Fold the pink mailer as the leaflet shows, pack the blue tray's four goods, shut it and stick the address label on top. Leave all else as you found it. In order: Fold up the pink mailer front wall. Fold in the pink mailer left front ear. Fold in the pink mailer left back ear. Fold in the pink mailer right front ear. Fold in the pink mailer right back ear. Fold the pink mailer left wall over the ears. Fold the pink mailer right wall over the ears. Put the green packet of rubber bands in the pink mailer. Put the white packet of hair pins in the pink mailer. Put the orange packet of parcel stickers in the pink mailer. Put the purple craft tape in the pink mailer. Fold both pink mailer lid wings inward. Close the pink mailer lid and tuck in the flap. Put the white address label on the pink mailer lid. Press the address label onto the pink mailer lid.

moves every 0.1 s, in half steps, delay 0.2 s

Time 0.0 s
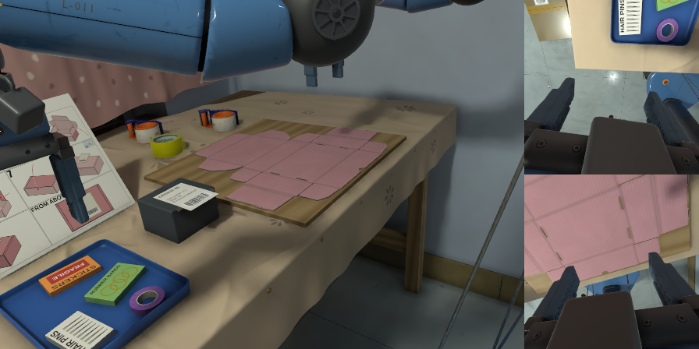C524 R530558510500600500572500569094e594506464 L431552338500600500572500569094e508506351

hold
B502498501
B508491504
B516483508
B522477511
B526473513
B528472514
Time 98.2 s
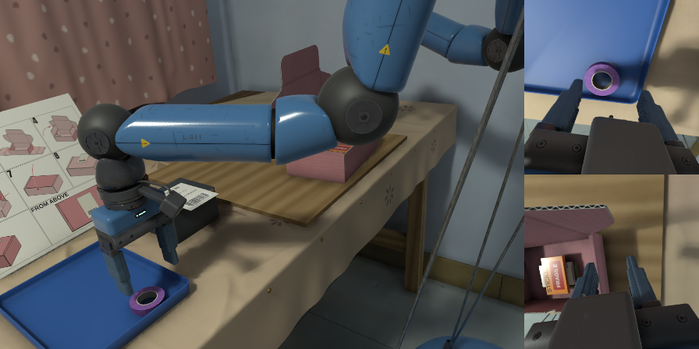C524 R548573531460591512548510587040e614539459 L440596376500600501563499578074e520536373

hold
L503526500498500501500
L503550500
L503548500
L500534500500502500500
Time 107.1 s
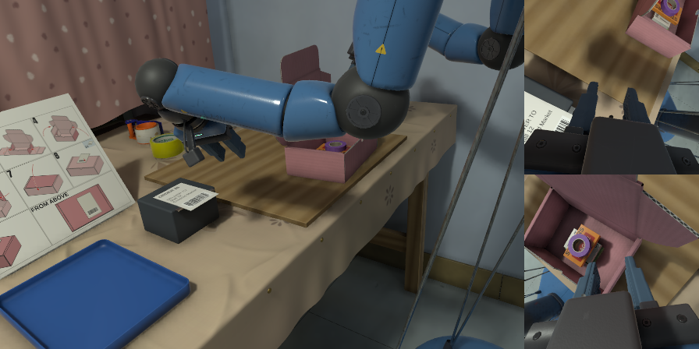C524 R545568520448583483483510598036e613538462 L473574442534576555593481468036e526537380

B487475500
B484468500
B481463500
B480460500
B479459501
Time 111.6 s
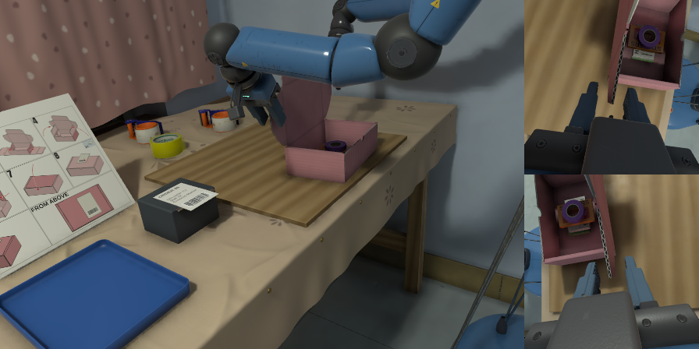C524 R536569539469581450416501554036e612508515 L495569473532581549584499446036e548526409

R502498499500500500464 L500498500500500500464
hold
hold
hold
hold
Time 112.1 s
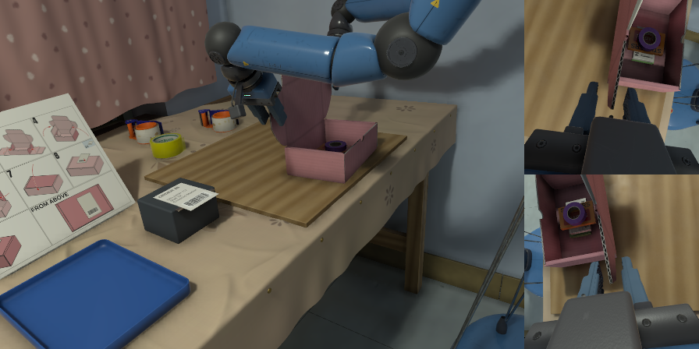C524 R535568537470581450416502554028e611507514 L495568474532581549584499447036e548526410

hold
hold
R503500498501510502500 L505498497500488500500
R510500493501526502500 L513498494501472502500
R516500488501536502500 L516498491501464502500
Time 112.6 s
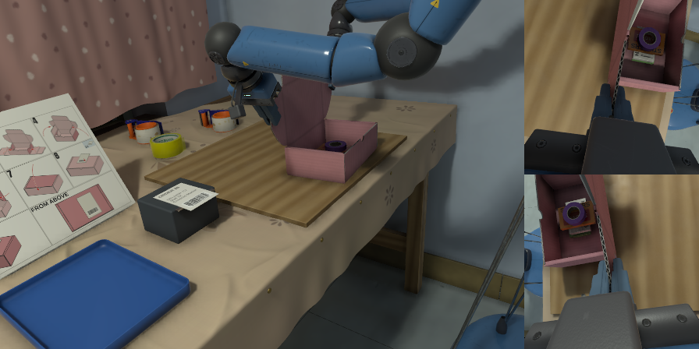C524 R535568537469581450416502554006e611507514 L495568474531581549585499448006e548526410

R515500487501538502500 L517498493501464502500
R512500486501538502500 L517498496501464502500
R510500486500538500500 L515500497500462500500
R507502485500538500500 L514502500500462500500
R505500487500536500500 L516502501500464500500
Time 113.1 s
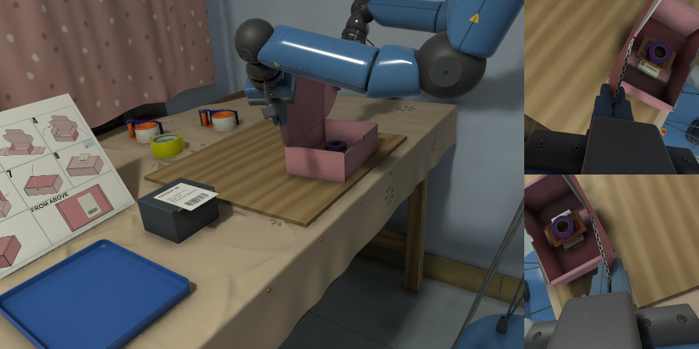C524 R539568535453581465439500579006e624523503 L499568472512581558598500479006e561533403

R506500484500536500500 L517500503500464500500
R504500482500538500500 L517498503500462500500
R503500480500538500500 L518500504501462502500
R502500482501536502500 L516500506501464502500
R502500482501536502500 L516500506501464502500
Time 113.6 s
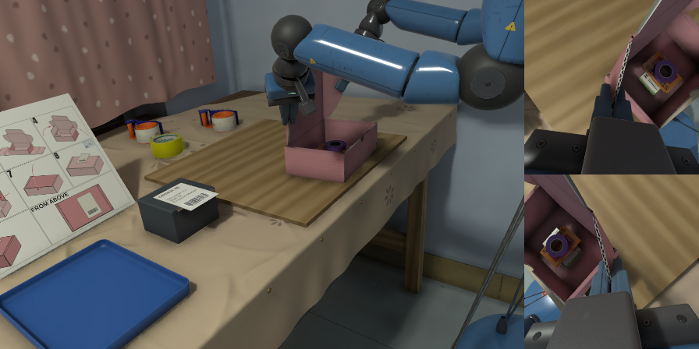C524 R540568531444581483471500596006e634531492 L503568472491581558599500516006e574537398

R502500482500536503500 L516500506501464502500
R502502482501536504500 L516502506502464503500
R502504482503536508500 L517504507505464507500
R503504480504536509500 L519504506509466509500
R505504479504536512500 L521504505509466509500
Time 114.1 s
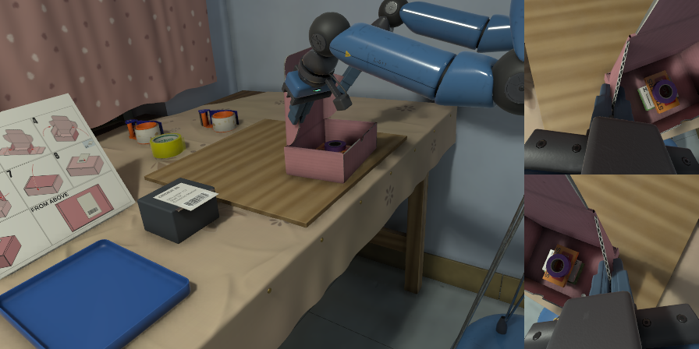C524 R541569527440580503503499600006e642536482 L507569473471580553589501546006e585539393

R503506480505534514500 L520504503510466510500
R503508480504532517500 L518508504511468512500
R503508480506532518500 L519508506514468512500
R503510480506532518500 L518510504515470511500
R504514482506528523500 L518512502518472514500
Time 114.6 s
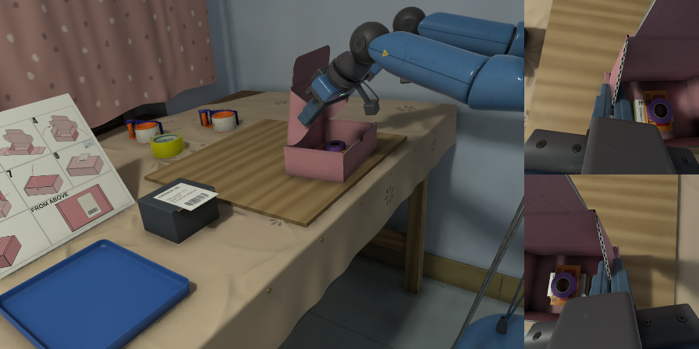C524 R542570522436571529539498592006e652538473 L512570474445570545566503575006e593539386

R508516484509524526500 L517516500518476519500
R512520486513516528500 L518518497521484522500
R514522488516506530500 L515522494521492527500
R513522491517500527500 L514522492517498527500
R511520495516498523500 L510520493512502524500
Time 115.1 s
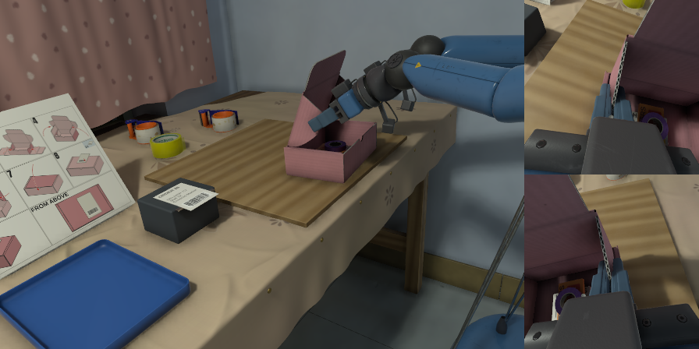C524 R544574518429550550558502581006e662539468 L517575474425550543548498588006e595538378

R509520496514498520500 L507518493511504522500
R508518497513498515500 L504516495509504520500
R506516498512496514500 L502514496507504517500
R504514499511496512500 L502514496506504515500
R504514499510496510500 L504512495505504514500
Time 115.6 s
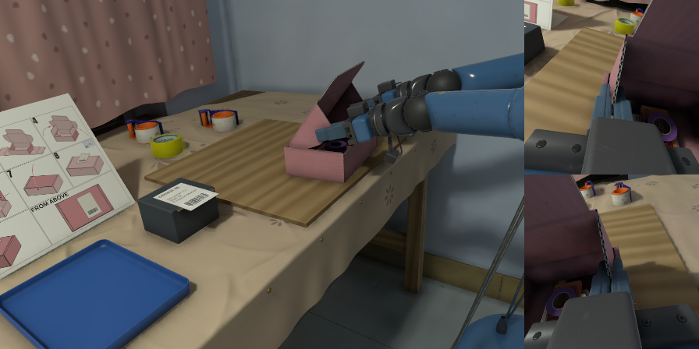C524 R547579516421529553556502583006e668539467 L519579473417528549551498586006e596538374

R503510498509496509512 L502510496505502511500
R502506499
R500502500501500502500
hold
hold
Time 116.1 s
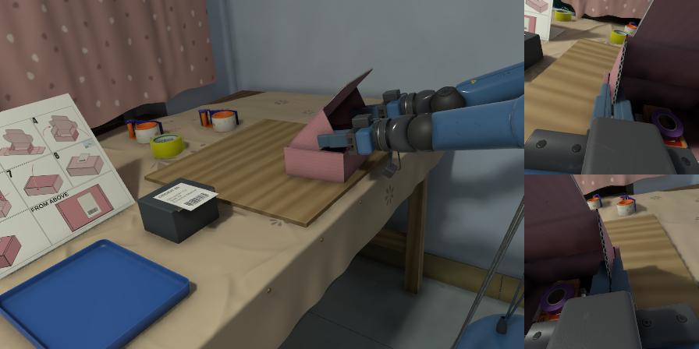C524 R548582516417517552553500585006e667539467 L520582472416516552553500585006e596538374

L500500500
hold
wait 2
R542488470502498496540
R580478440506494491540
R573474433510488483540
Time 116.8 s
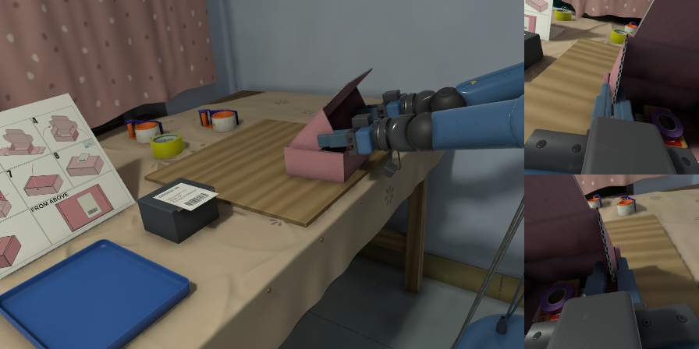C524 R549582515417517552553500585018e667539467 L520582472416517552553500585006e596538374

R546472438514482478539
R533472442516480474500
R525470448517480473500
R522470452517480473500
R517464466514480475500
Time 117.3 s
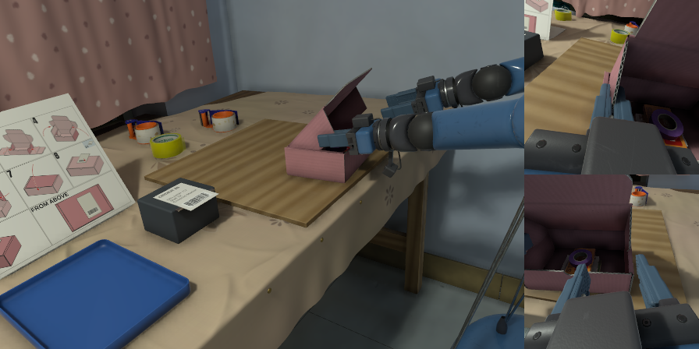C524 R564575499415527544541483590063e690535465 L520582472416517552553500585006e596538374

R510456483511482477500
R507452493510482480500
R507448493512480479500
R505436494514478475500
R502424496514474471500
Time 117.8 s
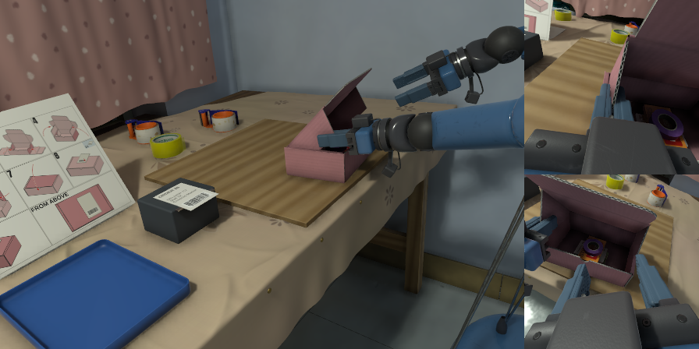C524 R568564491415541533519464592063e697532465 L520582472416517552553500585006e596538374

R485424503514472465500
R458432517514470461500
R432448532513472459500
R414464541511476460500
R406472544509480461500
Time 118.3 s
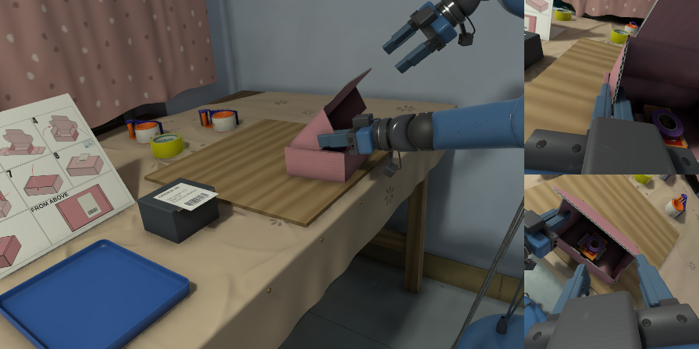C524 R564544493426565518479452585063e683537464 L520582472416517552553500585006e596538374

R405472543508482460500
R410478529510480459500
R421498490511474457500
R436520448513472459500
R450534420513472464500
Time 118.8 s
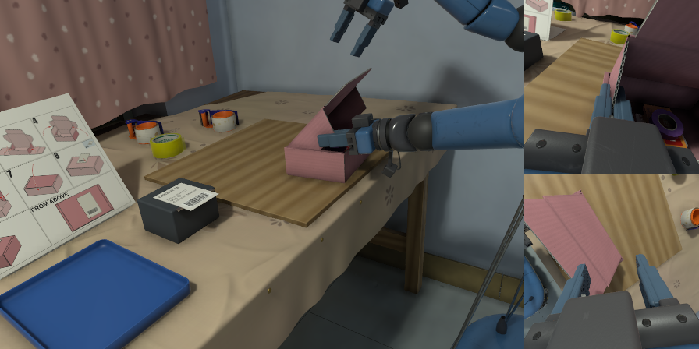C524 R538537502453587512444459572063e633534477 L520582472416517552553500585006e596538374

R467540413512474472500
R487542426509480479500
R503542446505488487500
R514536468501494494500
R518532484
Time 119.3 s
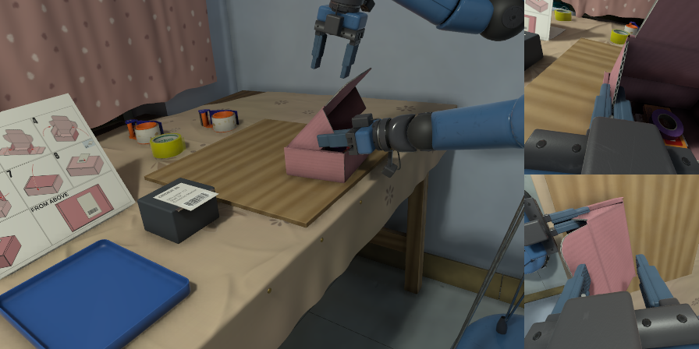C524 R529547483476596514420472554063e614525471 L520582472416516552553500585006e596538374

R516536491
R511540492
R507544495499500498500
R500546500498500497500
R495542503
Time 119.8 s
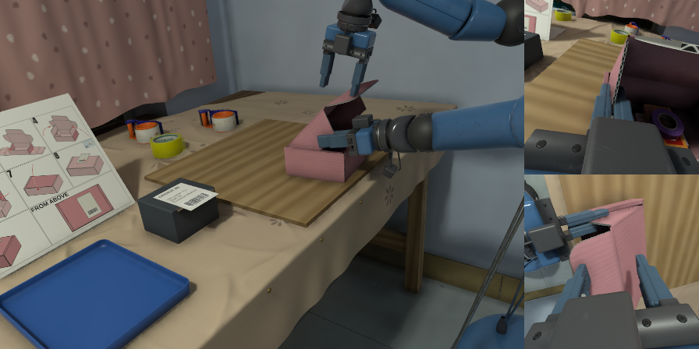C524 R532556478478597514418474551062e619528469 L520582472416516552553500585006e596538374

R490538507499502498500
R487534509498502497500
R484530512498500497500
R480526514498500497500
R480522514497500495500
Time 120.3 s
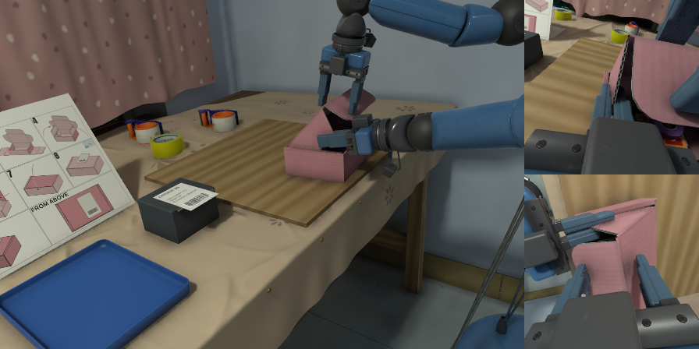C524 R531567479483598511417480552063e619528469 L520582472416517552553500585006e596538374

R487512509
R498500501
R513486494503502508500
R519476489504502509500
R519470489505500507500
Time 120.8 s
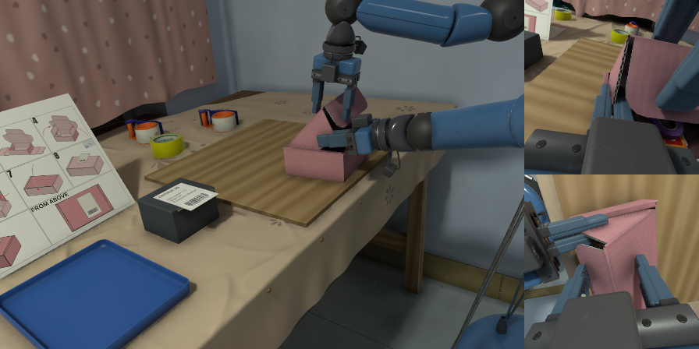C524 R528570481486599509416483552063e615525471 L520582472416517552553500585006e596538374

R515472490503500505500 L502500499500500500510
R507484495
hold
hold
L511496492
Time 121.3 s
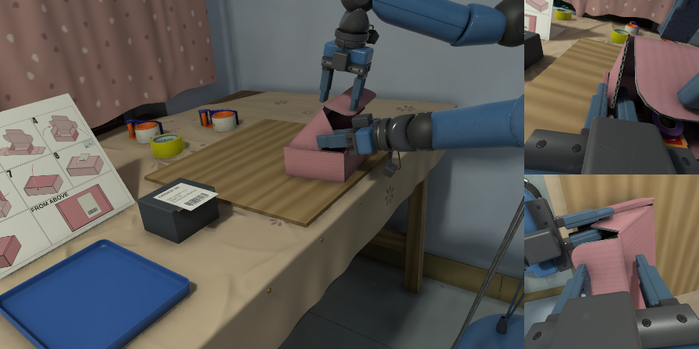C524 R532564478481597512418478552063e620529469 L520582472416517552553500585016e596538374

L547490469
L562488449499504498500
L524494444493512490500
L483502458490516485500
L460510496494510492500
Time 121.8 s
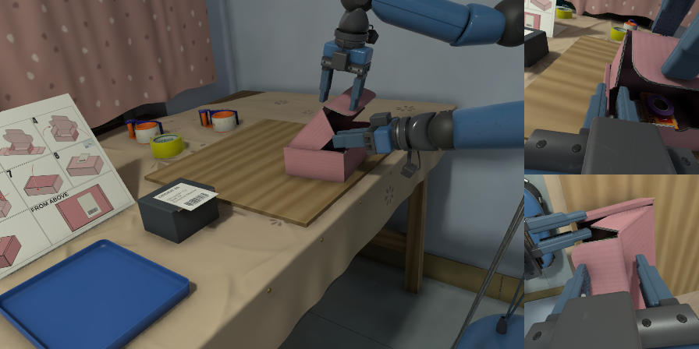C524 R532565478481597512418478552063e620529469 L528580466417518553554500584016e597536365

L459520525
L475534520
L492538506
L502524499499502498500
hold
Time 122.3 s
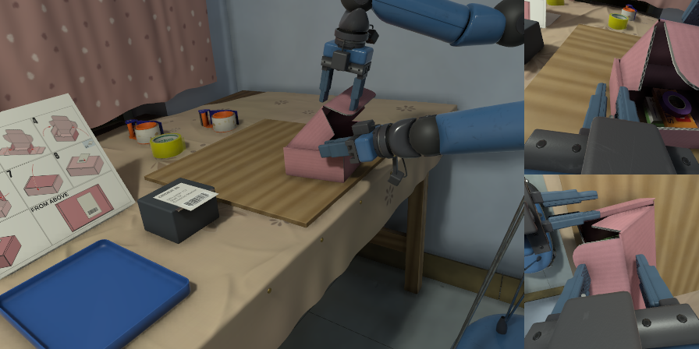C524 R532564478481597512418478552062e620529469 L521585464423525558560500580016e603536367

hold
R497502502
R495508503
R493522507500498500500
R488536511500496500500
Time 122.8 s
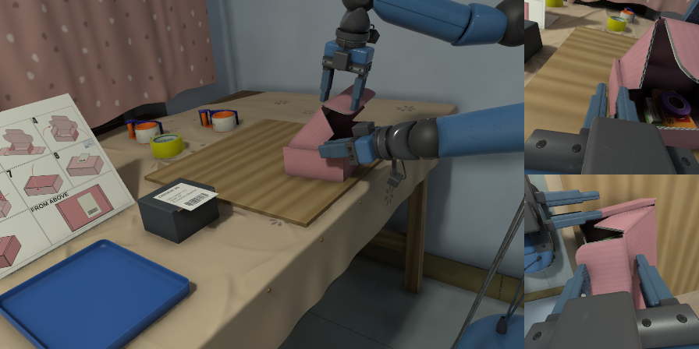C524 R532564478481597512418477552063e620529469 L521585464423523559560499580016e602536368

R485542513
R482542513499498496500
R479542515494500487500
R479538515494500487500
R489532508501500502497 L502522496
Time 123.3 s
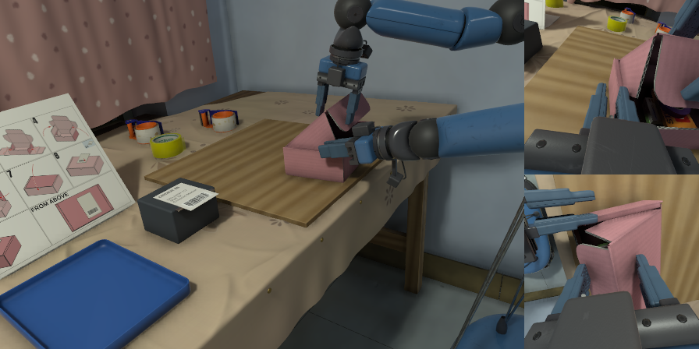C524 R530573480482598511416479550063e619528470 L521585464423523559560499580016e602536368

R500528500510500517508
R506528498515500524500
R508526497512500521500
R505520497503500505500
R505516497494500487510
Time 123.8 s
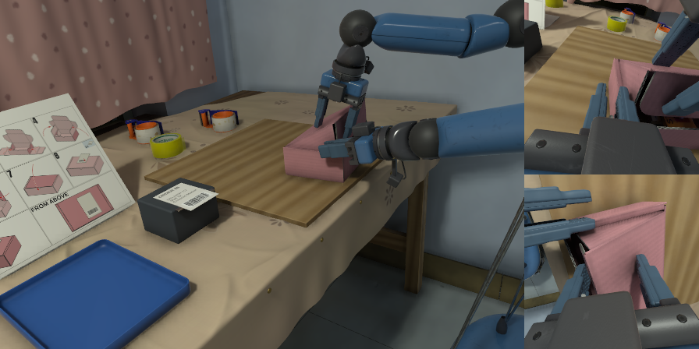C524 R529581481474595516418470549064e622529470 L521585464423523559560499580016e602536368

R505514497488500479500
R503514498485500476500
R508520497484500474500
R508518497484500474500
R508514497485500476500
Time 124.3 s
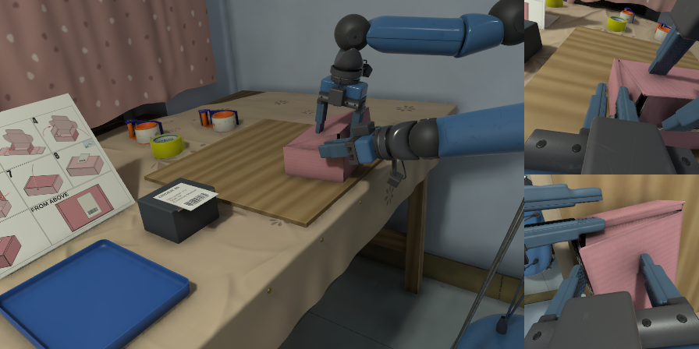C524 R530584480486599509415483551074e619528470 L521585464423523559560499580016e602536368

R505514497487500478500 L501514494493500497500
R503516498489500481500 L499490491
R500512500491500484500 L496464488
L495442486
L494446487
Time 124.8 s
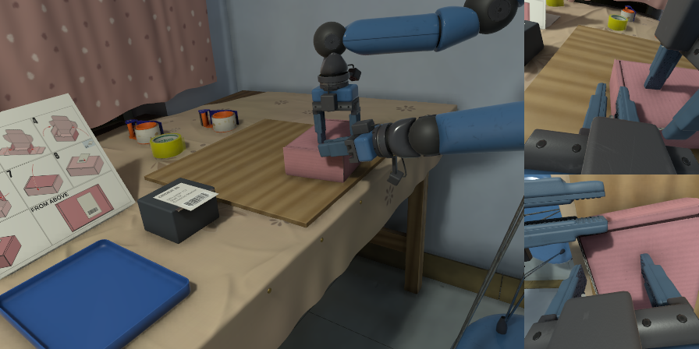C524 R532588479504600498414504551074e609521473 L520584464423525559560500580016e603536367

L495470493
hold
hold
hold
hold
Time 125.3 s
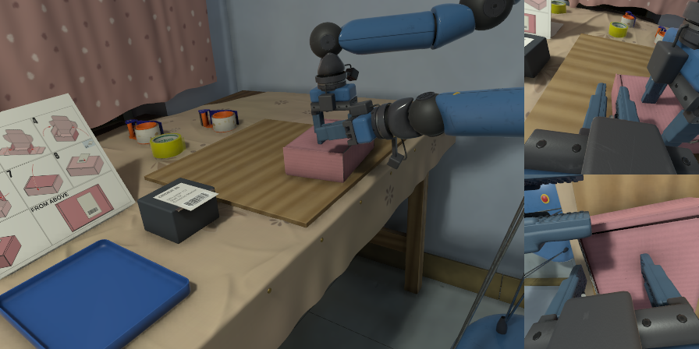C524 R531588479507600496414508551073e606519474 L519574461423526558561500580016e607534364

hold
hold
L498502501
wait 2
R502474513497514500467 L494500502485504503527
R504446527497528502500 L488500504470510509500
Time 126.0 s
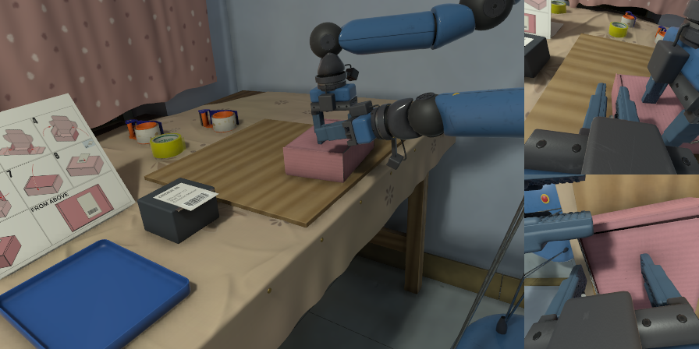C524 R532588479507600496414508551074e606519474 L519574462423526558560501580016e607534364

R502454538496536505500 L486500505462512512500
R502480545496542505500 L486500505460512513500
R502492548495548506500 L480502499460514516500
R503494549495548506500 L471506494461518518500
R503494549495548506500 L469508490462520519500
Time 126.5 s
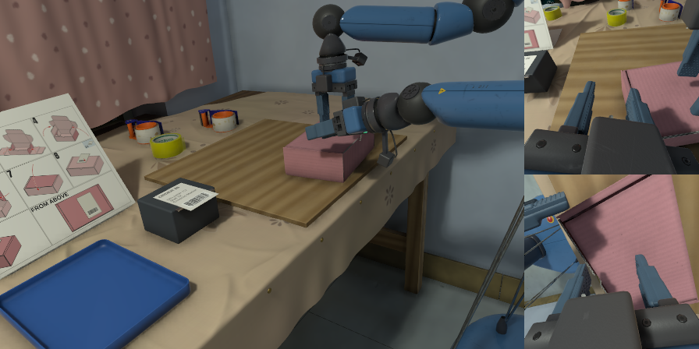C524 R532579487502600492431507572061e610521478 L516574462425535557566526571043e606535367

R502494548496546505500 L467510489464520518500
R502494545496544505500 L466510487467522519500
R502494545497546507500 L464510487468522520500
R504494547497546507500 L464510487465522520500
R504494547495544506500 L461508479467522519500
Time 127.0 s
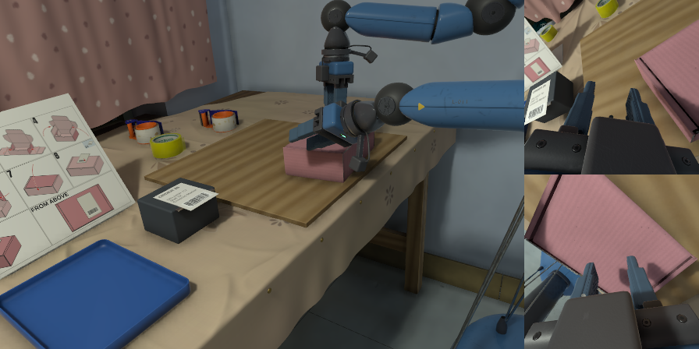C524 R533578502491599489474509596041e614523483 L506577459429542557569561540043e607536373

R503494542495542506500 L452508470470520516500
R503494539496540505500 L447508464470520516500
R503494542496542505500 L439504455470522516500
R502494545496544505500 L429506442469524515500
R502494545496544505500 L427508429472528515500
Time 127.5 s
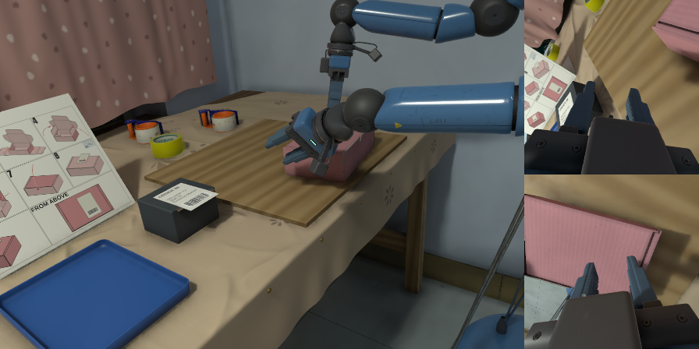C524 R534576514481598490515513598041e618525487 L493579452434547558561579505043e603538381

R501494543496542505500 L431510417474530516500
R502496530498530504500 L433510410476530515500
R501498512500514503500 L437510412478528513500
R500500503 L444510422482526513500
R500500500 L455508434485522510500
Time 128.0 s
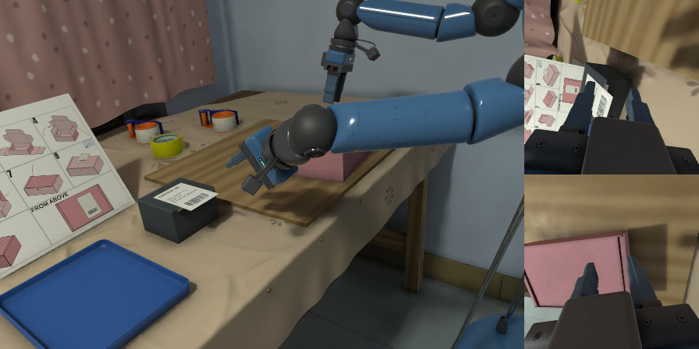C524 R535575524474596495547517586041e620526490 L474582430443553563546584471043e588539389

L470504455487514506500
L487502482
L499500498
L501498502500500500500
hold
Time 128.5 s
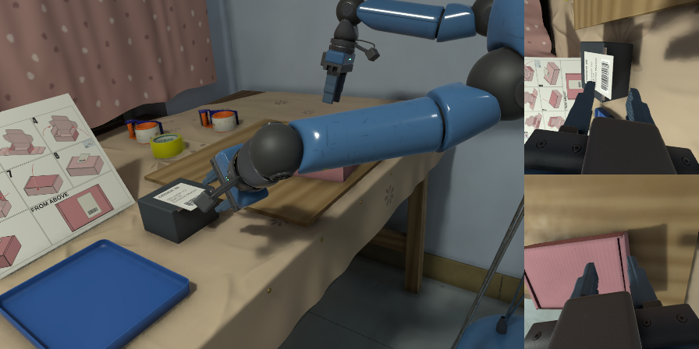C524 R534575524474596496548517586041e621526490 L465583417449556565535583456043e574538387

hold
L479508512
L460516526498502501500
L460520531
L473520527
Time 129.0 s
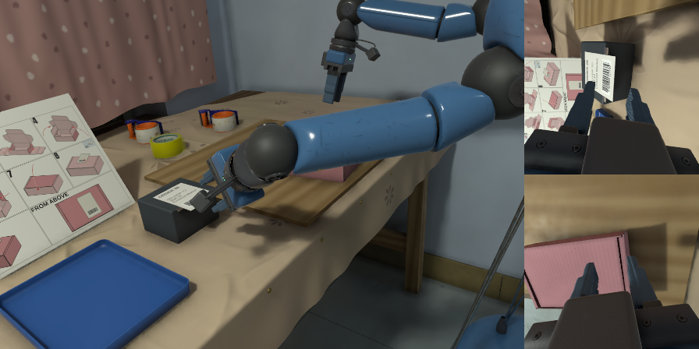C524 R535575524474596496548517586041e621526490 L462584420449556565535583456043e572537387

L482518523
L489512515
L496506508
hold
hold
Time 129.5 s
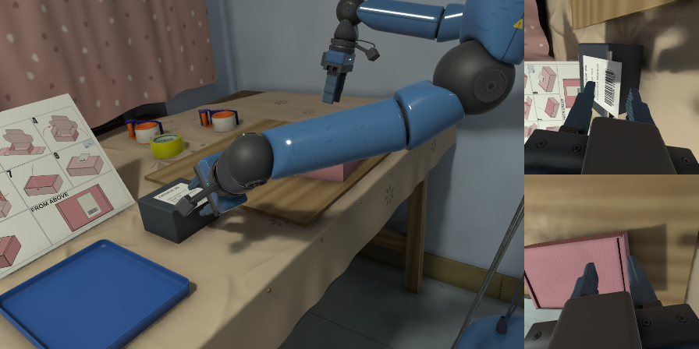C524 R534575524474596496548517586041e621526490 L456589426449556565534583456043e563535388

L500500500500500500460
L500500500500500500460
L500498500500500500460
L500498500500500500462
hold
hold
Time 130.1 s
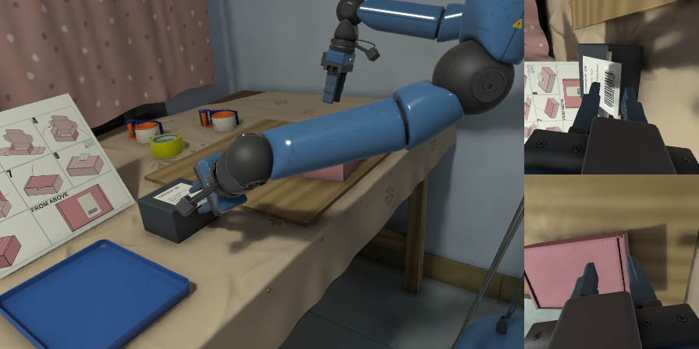C524 R534575524474596496548517586041e621526490 L455589426449556565534583456024e563535388

hold
hold
hold
hold
hold
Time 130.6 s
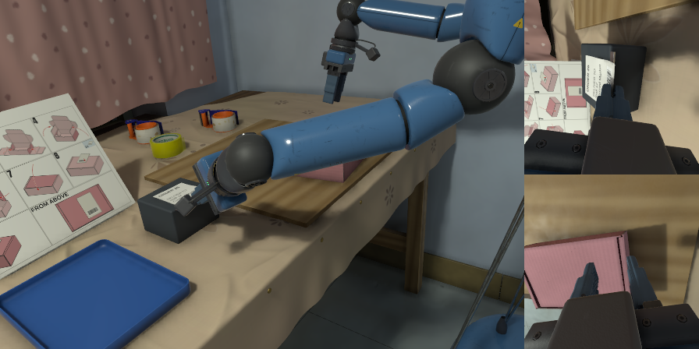C524 R535575524474596496548517586041e621526490 L455588426449555566534584457004e563535388

L502490499
L502472496
L507458493
L509442489
L516436484
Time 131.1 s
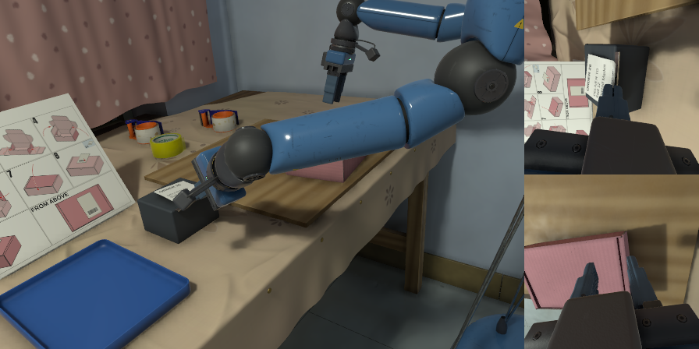C524 R534575524474596495548517586041e621526490 L455585426449556565534583456000e564535388

L517436483
L512462489
L502488496
hold
hold
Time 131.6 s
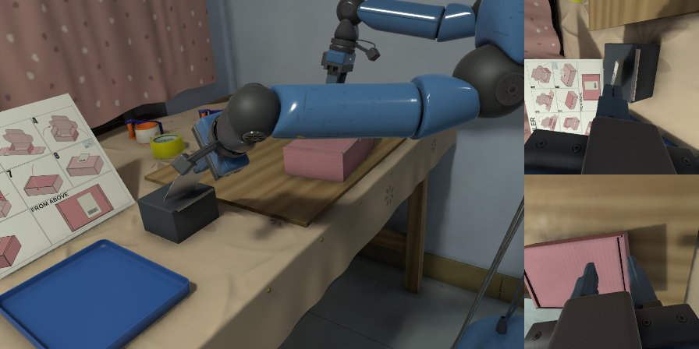C524 R535575524474596496548517586041e621526490 L459570422449556565534583455000e569537388

L525486524502494503500
L552470549505488507500
L569466566507484507500
L578468575509482509500
L583476578507482510500
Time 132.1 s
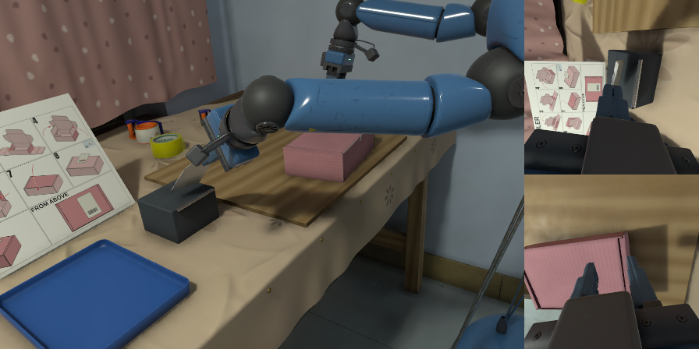C524 R534575524474596496548517586041e621526490 L464568427445554564534584458000e577538389

L584486580507484510500
L582494581507488507500
L582498581506492505500
L585500582
L586500583
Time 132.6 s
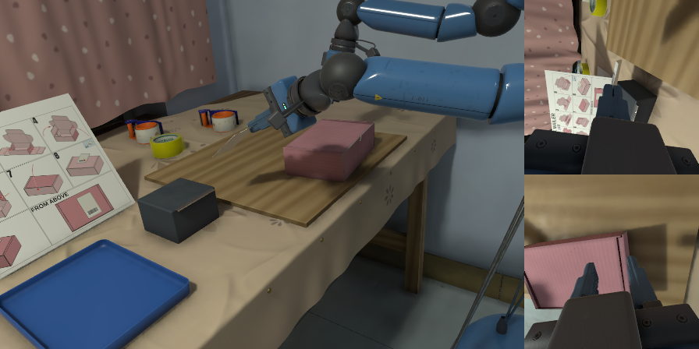C524 R535575524474596496548517586041e621526490 L484562447432546557534589468000e600539384

L586502583504502502500
L586504583506502505500
L586508583509504509500
L585510582514506512500
L584512580518508514500
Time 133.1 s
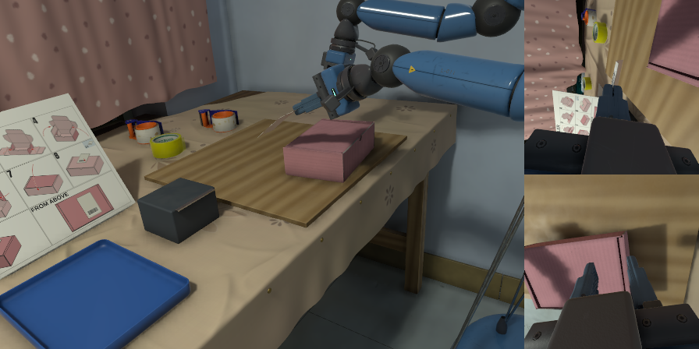C524 R535575524474596496548517586041e621526490 L511562472429541557530591473000e601538375

L582516577516508516500
L570516568516508516500
L557512555514506512500
L532506531507504507500
hold
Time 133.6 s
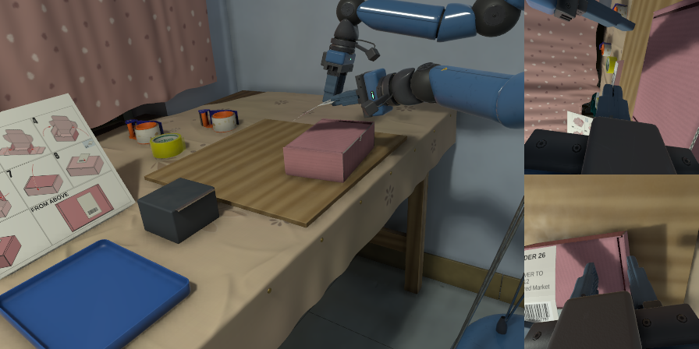C524 R534575524474596496548517586041e621526490 L534566494429522567515598485000e593539378

hold
L499500498
L502504499
L505524497
L510546493
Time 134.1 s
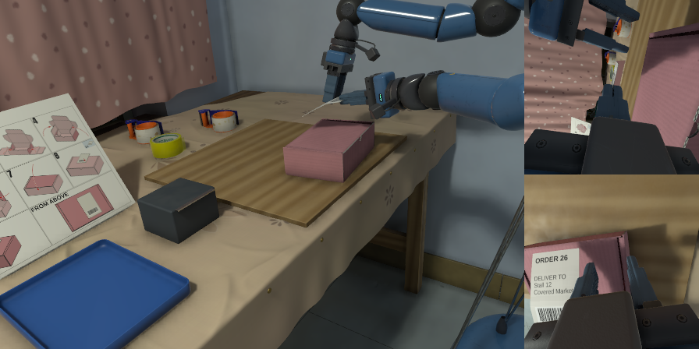C524 R534575524474596496548517586041e621526490 L538567498429517569512599488000e591539381

L513556491
R497500495502500499500 L512556489
R477504475508502494500 L510550490
R456508455516504491500 L510540493
R447512447517504490500 L507522495500500497500
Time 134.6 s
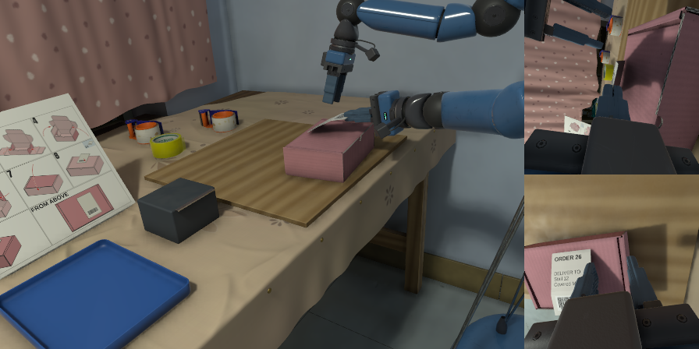C524 R534575524474596496548517586041e620526490 L540578496429517568512599488000e591539382

R450518447516502491500
R463532458511502495500
R477544472505502497500 L500500500
R490542485502500499500
R497534492 L501500502500500500514
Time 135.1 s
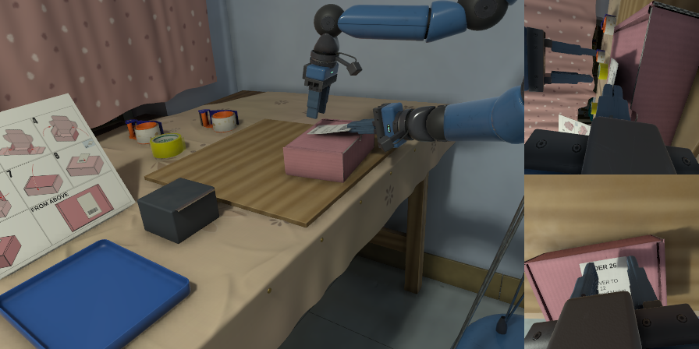C524 R522580511482598510551501586041e609520483 L542584495429518569513598488000e591539383

R499518498
hold
R500504500
hold
R500504500
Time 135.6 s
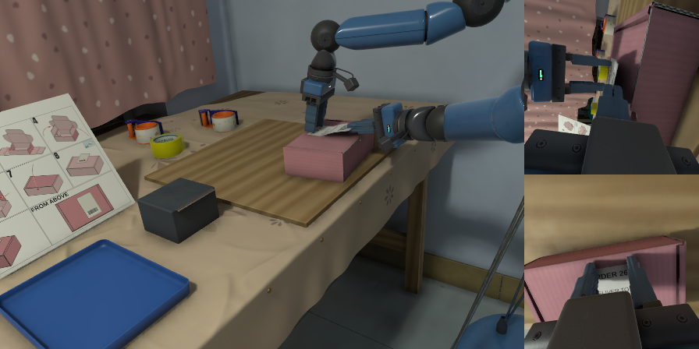C524 R520587509483598511551500586040e607519483 L542584495429518568513598488000e591539383

hold
hold
L510498490
L525496477
L539492465
L542486455501500502526
